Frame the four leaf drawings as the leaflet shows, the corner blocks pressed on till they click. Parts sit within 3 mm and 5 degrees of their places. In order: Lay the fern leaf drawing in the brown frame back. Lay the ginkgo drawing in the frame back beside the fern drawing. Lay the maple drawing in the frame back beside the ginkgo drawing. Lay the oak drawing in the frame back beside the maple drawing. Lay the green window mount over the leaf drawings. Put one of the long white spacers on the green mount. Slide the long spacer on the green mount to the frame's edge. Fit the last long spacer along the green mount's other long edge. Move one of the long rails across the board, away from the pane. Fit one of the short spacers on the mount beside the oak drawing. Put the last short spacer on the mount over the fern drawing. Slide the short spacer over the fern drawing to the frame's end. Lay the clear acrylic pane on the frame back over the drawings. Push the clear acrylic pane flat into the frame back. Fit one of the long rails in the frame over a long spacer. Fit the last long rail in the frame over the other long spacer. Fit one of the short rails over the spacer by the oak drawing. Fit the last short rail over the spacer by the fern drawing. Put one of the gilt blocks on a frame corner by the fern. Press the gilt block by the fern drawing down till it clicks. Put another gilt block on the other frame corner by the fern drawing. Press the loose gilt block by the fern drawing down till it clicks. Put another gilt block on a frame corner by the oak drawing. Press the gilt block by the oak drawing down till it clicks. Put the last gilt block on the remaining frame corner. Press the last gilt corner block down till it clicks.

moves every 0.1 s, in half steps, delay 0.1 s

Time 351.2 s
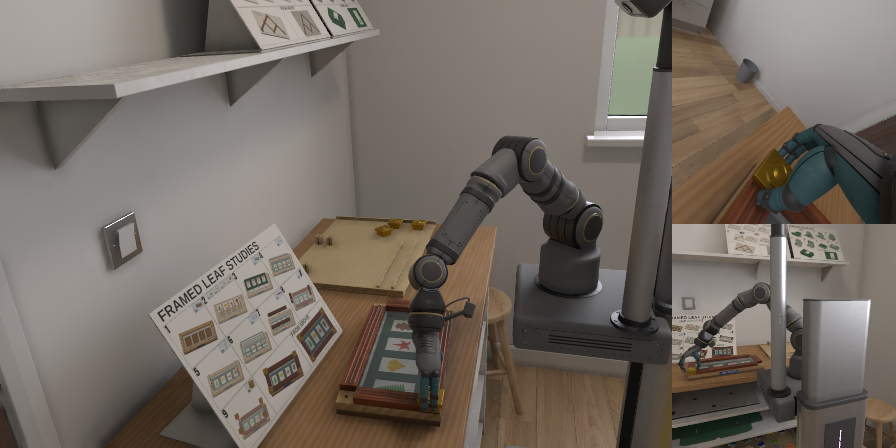C521 R527659448500600500476500403044t514509605i518566606m503565605e584572516

Rt499498500i500506499
Rt499500500
hold
R501490503500502500500
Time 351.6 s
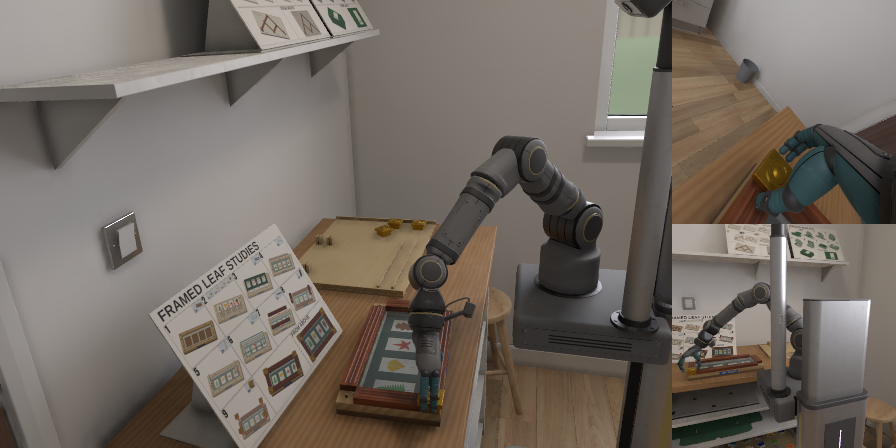C521 R527659448500600500476500403053t513506605i518572605m504571605e584572516

R502474505500504500500
R504466513501506498500
R509470527
R511482539
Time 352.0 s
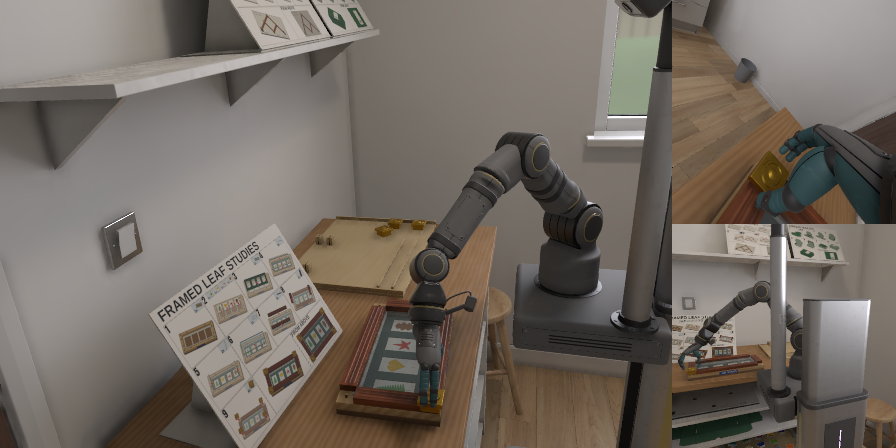C521 R528655449500600500474500403052t513507605i518572605m504571605e585570517

R514494548500500500500
R511504539
R507512526
R503516513
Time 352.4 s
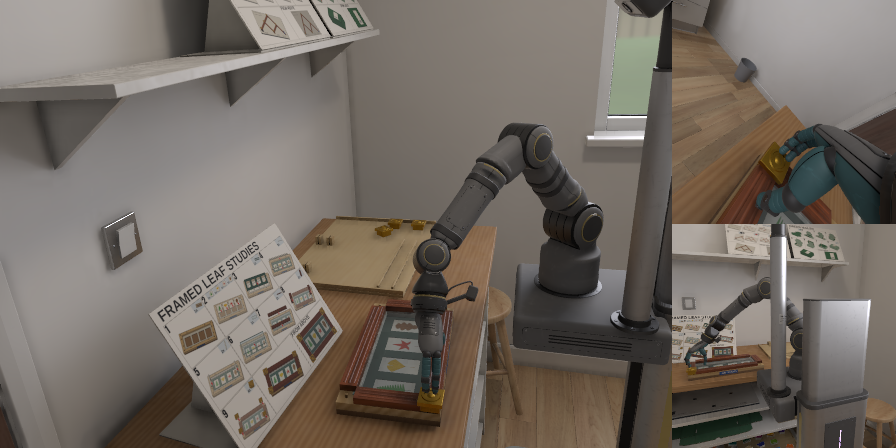C521 R530654456500600500474500404052t513507605i518572605m504571605e588566521

R502520505
R501520503
R501524503
R500526504
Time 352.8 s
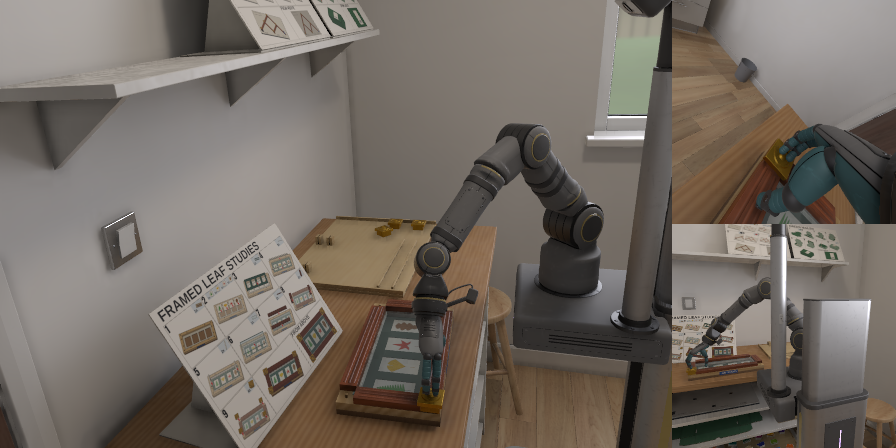C521 R530656456500600499474499404052t513507605i518572605m504571604e587567521

Ri499500501m500501502
R500512504
R500492504m500501503
R497482496
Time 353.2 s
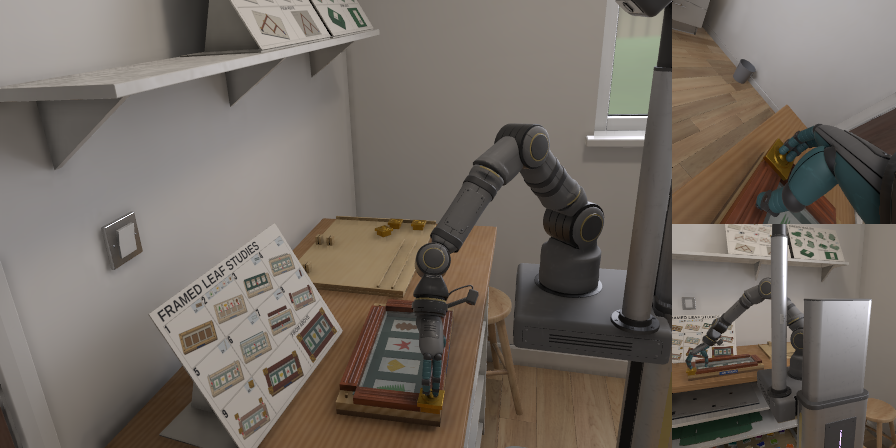C521 R530657456499600498474498404052t513507605i518572605m503571604e586567522

R492480480i499499500
R489484465
R488494458m500500499
R489504465i501500500
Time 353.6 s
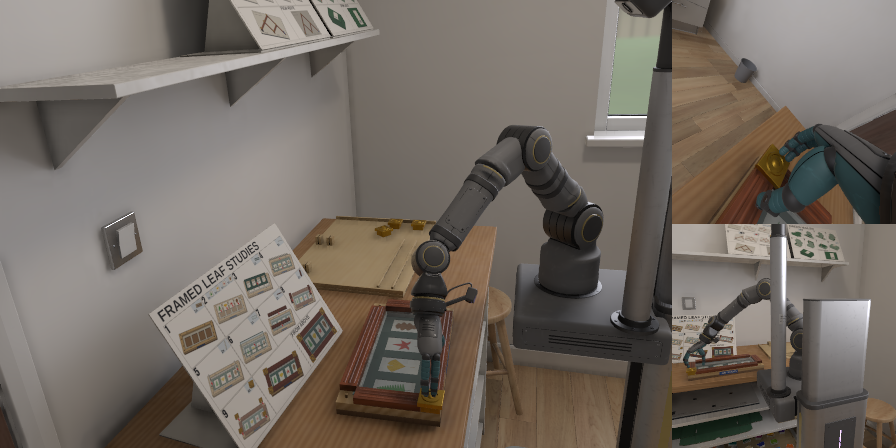C521 R529654453500600500474500404053t513507605i517571606m504572607e587567520

R493514478m500500499
R495520493
R498526499
R499522502
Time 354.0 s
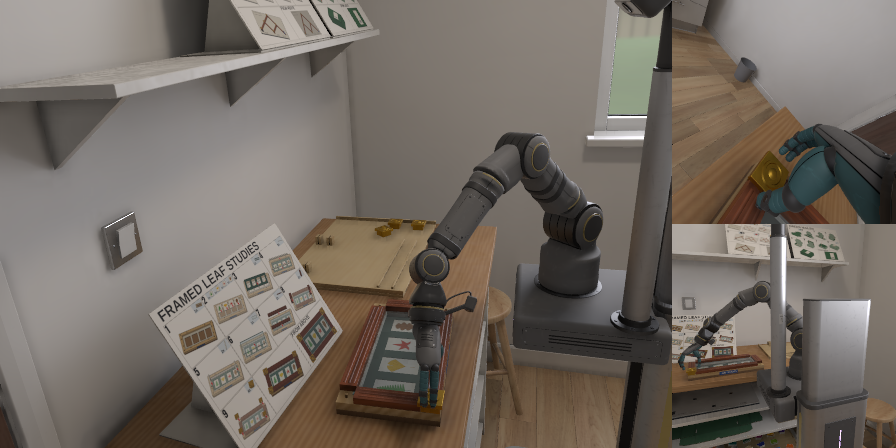C521 R527657449500600500474501404052t513507605i518571606m504572605e585570517

hold
R501506503
hold
hold
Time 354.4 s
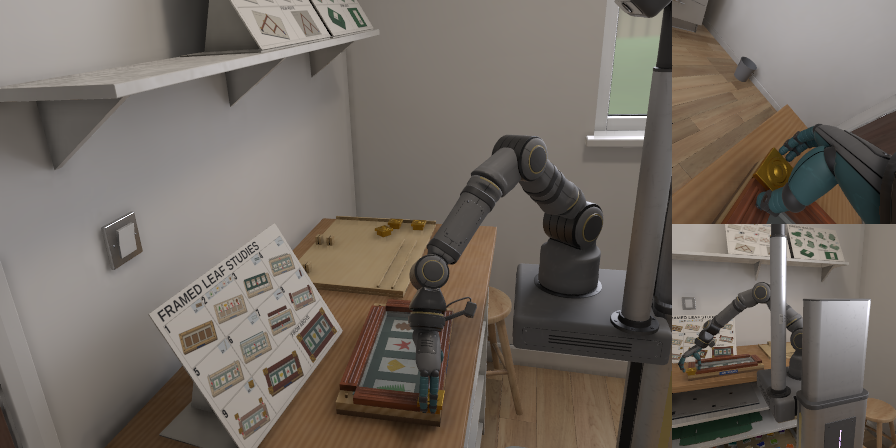C521 R527659449500600500474500404052t513507605i518571606m504572605e584571517

hold
Rt500505500i500496500m500495500
hold
Ri500496500m500495500
Rt500505500i500495500m500495500
Ri499500500m500499500
